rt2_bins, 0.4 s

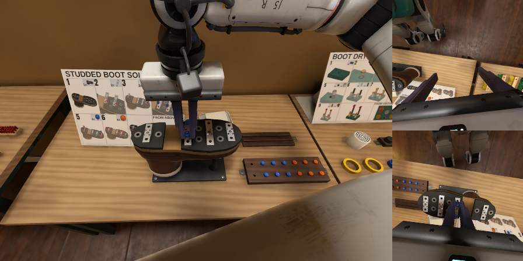R 373 -76 998, 0 0 -100, 29 96 0, 13. L 365 381 1088, 0 0 -100, 0 100 0, 128. Base. Head -18 52. Camera 142 -23 1305, 59 -19 -79, -31 -95 0

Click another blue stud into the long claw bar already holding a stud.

0 129 129 124 128 128 128 254 128 128 128 128 128 128 0 128 128 128 128 128
